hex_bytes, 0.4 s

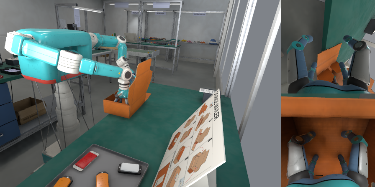R -79 460 904, 0 100 0, -41 0 91, 86, tips 0 -49 123, 50 0 123, 0 50 123, -50 0 123. L -17 427 1273, 57 73 -37, 78 -33 54, 100, tips 0 57 123, 57 0 123, 0 -57 123, -57 0 124. Base. Camera 475, 2 37 93, 100 -5 0

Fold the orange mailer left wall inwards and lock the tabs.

80180080580080080055A8008008007F28007FC8008008008008008008D07AE953800800800345800800800800800800800800800800800800800800800
